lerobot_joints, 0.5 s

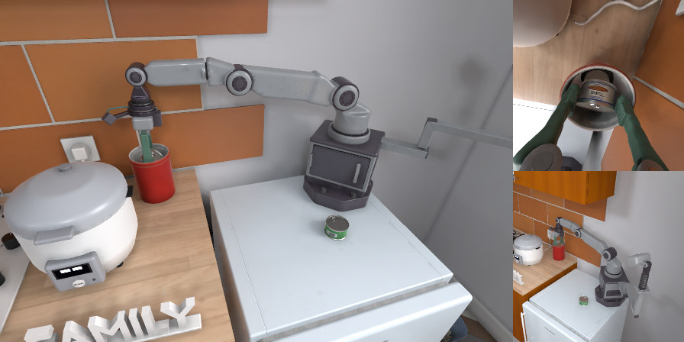R joints 52 75 15 0 85 -5, 373 -474 207, 4 -6 -100, -73 -69 1, 58. Camera 853 119 627, -74 -38 -56, -47 88 2
{"j1.pos": 51.8, "j2.pos": 75.5, "j3.pos": 15.4, "j4.pos": 0.0, "j5.pos": 85.0, "j6.pos": -5.1, "grip.pos": 58}

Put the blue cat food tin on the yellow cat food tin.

{"j1.pos": 51.8, "j2.pos": 75.3, "j3.pos": 17.9, "j4.pos": 0.0, "j5.pos": 82.9, "j6.pos": -5.1, "grip.pos": 48}
